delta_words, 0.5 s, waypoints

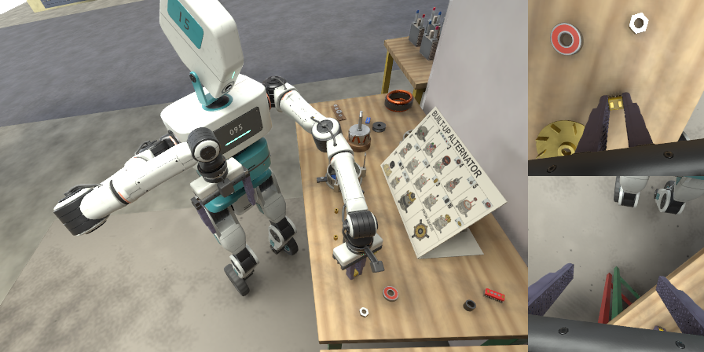R -196 633 486, 0 100 0, 79 0 62, 128. L 138 865 395, 0 100 0, -90 0 -43, 21. Base. Camera 887, -12 71 70, 99 16 0

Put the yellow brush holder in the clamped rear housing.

R right 0 L right 25 up 43 away 75 cw 5 close 21 B500500500
